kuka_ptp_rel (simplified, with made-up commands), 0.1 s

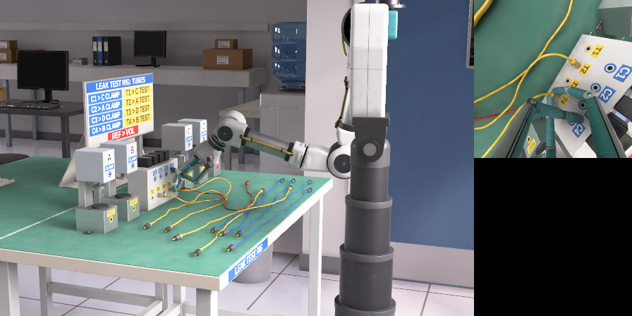R joints 4 4 -1 104 -4 -67 12, 615 -312 40, 65 -10 -75, 74 -12 66, 34, tips 0 53 154, 7 1 198, -11 -1 199. Torso joints 467. Base. Camera -21 1854 562, 19 -96 -18, -98 -20 0

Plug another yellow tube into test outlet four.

PTP_REL {A1 -0.03, A2 -0.01, A3 -0.01, A4 0.06, A5 -0.02, A6 -0.01, A7 0.01}
GRIP(40.7)
